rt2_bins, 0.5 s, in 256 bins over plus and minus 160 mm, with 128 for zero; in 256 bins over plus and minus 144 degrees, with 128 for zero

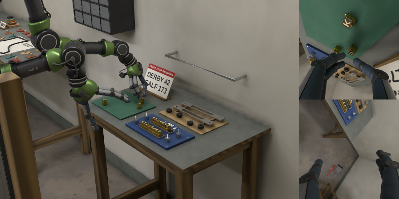R 361 -231 229, 67 -2 -74, 74 -2 67, 126, tips 0 -75 146, 12 74 147, -12 74 147. L 520 312 53, 20 -46 -86, 63 74 -25, 17, tips 0 18 145, 12 -17 146, -12 -16 146. Base. Camera 348 -1615 888, 10 91 -41, 99 -13 -4

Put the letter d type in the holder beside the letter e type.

0 128 128 128 128 128 128 0 128 128 128 128 128 128 128 128 128 129 128 117 128 128 128 240 128 124 128 128 133 128 128 132 128 128 128 128
